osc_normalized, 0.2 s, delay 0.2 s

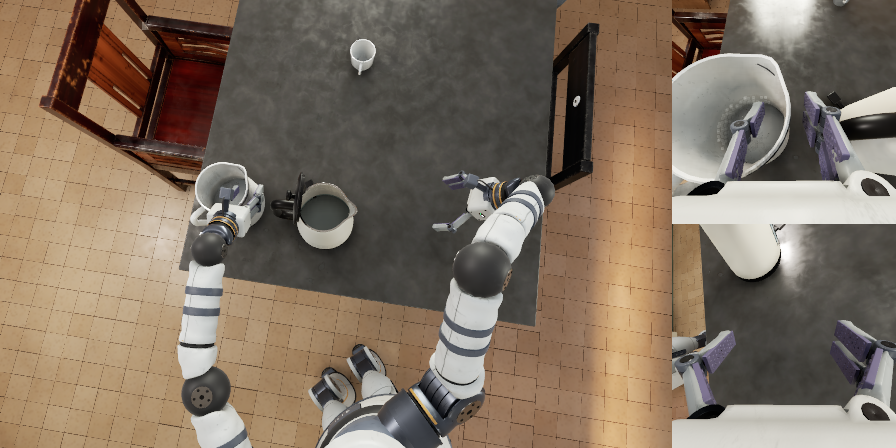R 336 -487 912, 41 46 -79, 54 -82 -20, 115. L 643 -113 917, 47 -52 -71, -71 -70 4, 50. Camera 310 -145 1878, 14 -10 -98, -59 -81 0

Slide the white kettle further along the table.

[0.253, 0.180, 0.116, 0.031, -0.168, 0.034, 0.07, -0.052, 0.044, 0.172, -0.007, 0.001, 0.000, -0.32]
